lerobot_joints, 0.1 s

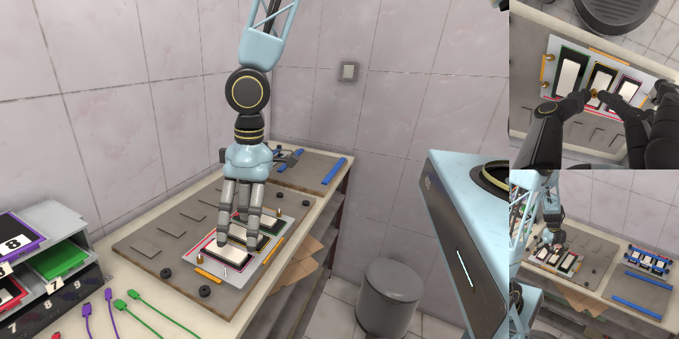R joints 21 29 17 135 -27 19 -78, 502 -48 95, 0 -1 -100, -15 99 -1, 9, tips 0 -17 176, 30 109 169, 0 16 179, -30 109 169. Torso joints 480. Camera 309 418 447, 33 -84 -43, -93 -37 1
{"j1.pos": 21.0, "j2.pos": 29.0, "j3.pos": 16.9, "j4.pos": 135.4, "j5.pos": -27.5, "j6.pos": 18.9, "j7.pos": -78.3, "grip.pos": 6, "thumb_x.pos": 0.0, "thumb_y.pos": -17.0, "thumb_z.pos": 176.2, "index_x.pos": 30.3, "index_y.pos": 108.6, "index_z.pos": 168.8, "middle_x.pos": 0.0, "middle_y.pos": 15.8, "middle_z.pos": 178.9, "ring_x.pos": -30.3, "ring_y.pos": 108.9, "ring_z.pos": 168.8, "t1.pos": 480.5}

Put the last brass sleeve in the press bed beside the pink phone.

{"j1.pos": 20.9, "j2.pos": 29.9, "j3.pos": 23.5, "j4.pos": 135.8, "j5.pos": -35.0, "j6.pos": 20.1, "j7.pos": -91.2, "grip.pos": 0, "thumb_x.pos": 0.0, "thumb_y.pos": -12.6, "thumb_z.pos": 174.5, "index_x.pos": 30.3, "index_y.pos": 108.2, "index_z.pos": 169.1, "middle_x.pos": 0.0, "middle_y.pos": 8.5, "middle_z.pos": 176.4, "ring_x.pos": -30.3, "ring_y.pos": 108.5, "ring_z.pos": 169.0, "t1.pos": 480.5}
